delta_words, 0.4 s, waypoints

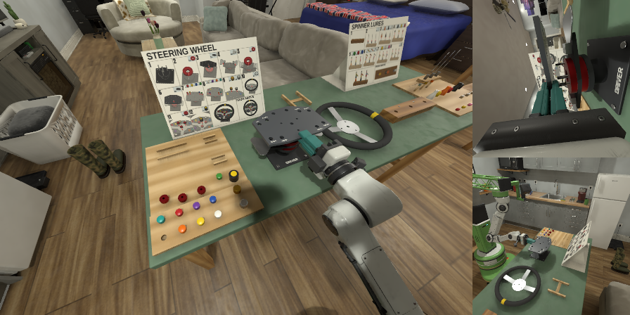R 200 325 340, -39 1 92, 0 100 -1, 8. Base. Camera 443, 0 78 63, 100 0 0

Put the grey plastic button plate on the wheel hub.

R left 2 down 2 near 3 tipaway 0 close 8 B500500500
